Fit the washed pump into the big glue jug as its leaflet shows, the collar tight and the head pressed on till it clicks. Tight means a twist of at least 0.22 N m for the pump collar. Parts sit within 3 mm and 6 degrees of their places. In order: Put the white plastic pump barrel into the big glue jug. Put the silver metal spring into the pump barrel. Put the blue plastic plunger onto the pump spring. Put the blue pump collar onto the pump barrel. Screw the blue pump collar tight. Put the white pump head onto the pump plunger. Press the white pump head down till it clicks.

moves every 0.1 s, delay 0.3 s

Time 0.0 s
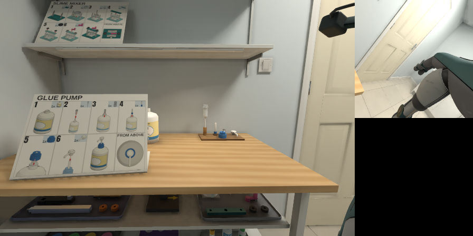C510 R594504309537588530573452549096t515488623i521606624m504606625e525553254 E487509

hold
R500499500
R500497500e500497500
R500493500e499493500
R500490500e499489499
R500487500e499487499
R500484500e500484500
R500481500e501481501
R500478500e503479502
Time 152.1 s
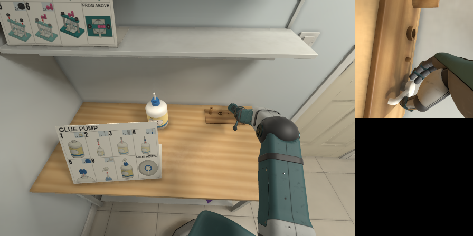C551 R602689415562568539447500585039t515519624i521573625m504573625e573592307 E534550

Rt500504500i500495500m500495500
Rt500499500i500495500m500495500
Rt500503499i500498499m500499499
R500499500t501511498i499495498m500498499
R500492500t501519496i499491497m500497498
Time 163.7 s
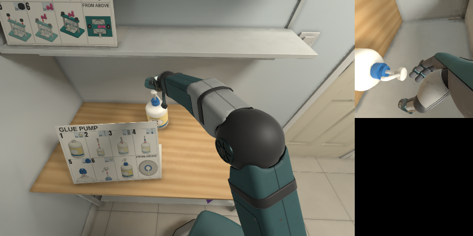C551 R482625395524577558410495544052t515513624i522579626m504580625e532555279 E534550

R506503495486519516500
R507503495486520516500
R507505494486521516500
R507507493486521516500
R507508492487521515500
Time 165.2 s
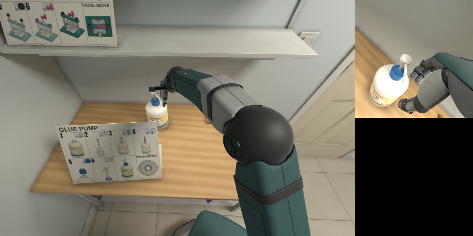C551 R486633384482598497484500599052t515513624i521581625m504580625e535554279 E534550

R489500495
R489500496500498500500
R491500497
R495500498500499500500
R498500499
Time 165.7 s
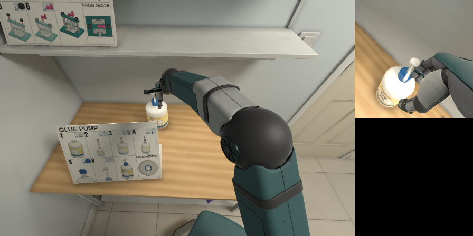C551 R480632381483598497480500598052t515513624i521581625m504580625e533554278 E534550

hold
hold
hold
R507499498500501500500t500488500i500512500m500512500
R515498496500503501500t500477499i500524499m500524500
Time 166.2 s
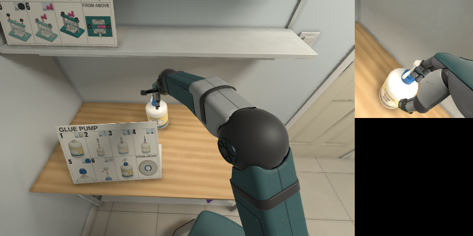C551 R478632380483598497479500598052t515513624i521581625m504580625e533554278 E534550

R523497495500506503500t500477499i500523499m500524500
R527496494501510505500
R526496495501512508500
R524497496501513509500
R522498497501513510500
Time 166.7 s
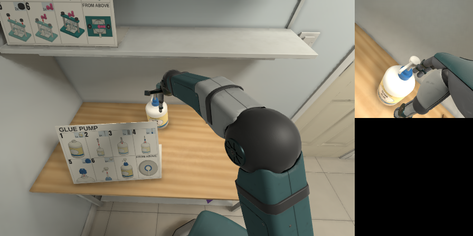C551 R485632378480598498486499599096t515491624i521605625m504604625e537550274 E534550

R522498497502514511500
R522497496502514511500
R522497496502513510500
R522498496502513510500
R521498496502513511500
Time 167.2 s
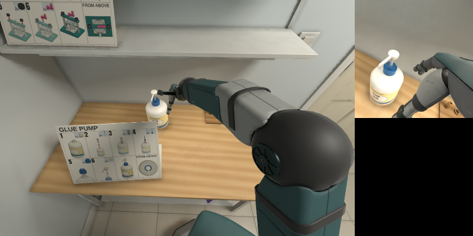C551 R497630376462592508512496599096t515488623i521604625m504606625e543544268 E534550

R521498496502513511500
R521498496502512511500
R520498497502511510500
R517498497502509509500
R512499498501507507500
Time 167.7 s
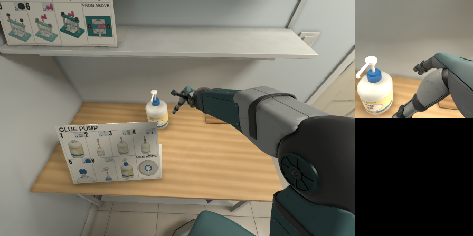C551 R507628375448582523536497593096t515488623i521604625m504606625e547541262 E534550

R509499499501505504500
hold
hold
R500500500500500500500
hold
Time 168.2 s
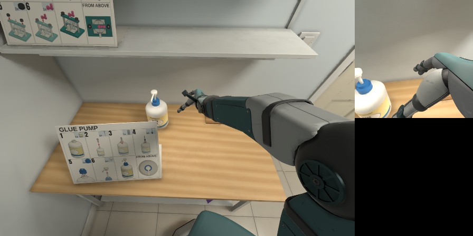C551 R514627374441574532548500588096t515488623i521604625m504606625e549540260 E534550

hold
hold
hold
hold
hold
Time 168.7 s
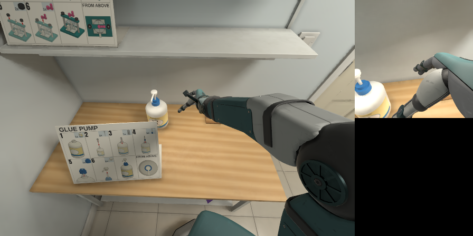C551 R514627374441574532548500588096t515488623i521604625m504606625e549540260 E534550

hold
hold
hold
hold
hold
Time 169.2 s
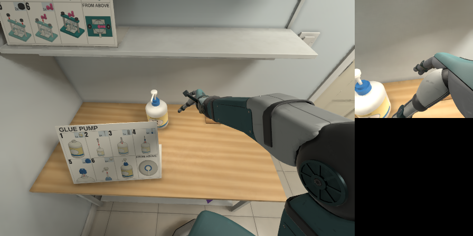C551 R514627374441574532548500588096t515488623i521604625m504606625e549540260 E534550

done
